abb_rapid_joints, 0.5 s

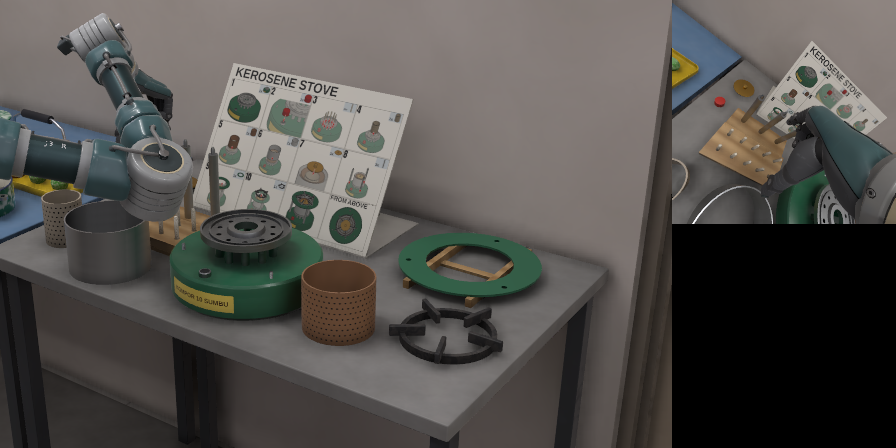R joints 65 44 -50 118 49 -98 55, 537 -123 207, 0 0 -100, 100 0 0, 72, tips 15 -12 123, 15 106 124, 6 43 74, -10 40 66, -21 39 60. Torso joints 616. Base. Camera -746 -1463 840, 75 53 -40, 58 -81 1
MoveAbsJ [64.6,44.0,-50.0,117.9,49.4,-98.3,55.2], vmax, fine, tool0;
g_MoveTo 71.7;
Set_thumb [15.1,-12.3,123.0];
Set_index [15.4,105.5,123.8];
Set_middle [6.0,43.3,74.2];
Set_ring [-9.8,40.0,66.1];
Set_little [-21.5,39.2,59.7];
Set_torso [615.8];
Set_base [0.0,0.0,0.0];

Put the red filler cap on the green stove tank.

MoveAbsJ [64.5,44.1,-50.0,118.0,49.4,-98.2,55.2], vmax, fine, tool0;
g_MoveTo 71.4;
Set_thumb [14.9,-12.0,123.1];
Set_index [15.6,105.6,124.2];
Set_middle [6.0,43.3,74.1];
Set_ring [-9.8,40.0,65.9];
Set_little [-21.3,39.2,59.7];
Set_base [-4.1,56.9,0.1];
